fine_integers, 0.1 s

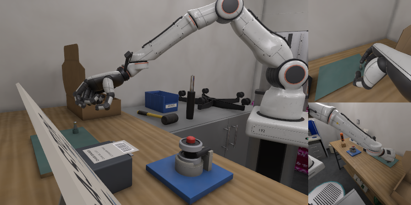R 534 -618 106, 58 19 -80, 41 -91 8, 20, tips 24 38 155, 24 96 157, 9 62 105, -14 57 94, -30 56 85. Base. Camera 1014 -46 291, -84 -51 -21, -52 85 3
53373,-61789,10578,-28481,-6550,-9813,1990,2370,3769,15492,2384,9581,15670,925,6197,10487,-1365,5679,9387,-3031,5553,8492,0,0,0

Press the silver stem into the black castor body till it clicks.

53017,-65806,8865,-28314,-4277,-11112,1991,2382,3724,15484,2363,9606,15672,925,6219,10467,-1365,5678,9397,-3010,5541,8450,-12,-18,-1
